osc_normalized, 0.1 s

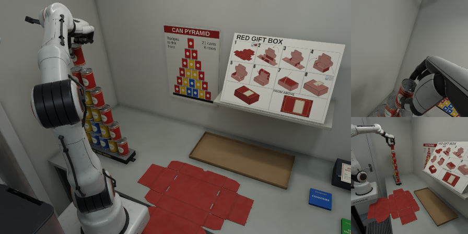R 504 380 588, 21 37 -90, 94 17 29, 30, tips 23 32 176, 22 101 178, 9 64 89, -14 61 79, -31 60 72. Base. Camera -332 -517 1011, 72 38 -58, 42 -90 -6

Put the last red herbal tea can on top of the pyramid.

[0.000, -0.001, -0.033, -0.016, 0.028, 0.000, 0.79, 0.000, 0.000, 0.000, 0.000, 0.000, 0.000, 0.000, 0.000, 0.000, 0.000, 0.000, 0.000, 0.000, 0.000, 0.000, 0.000, 0.000, 0.000]
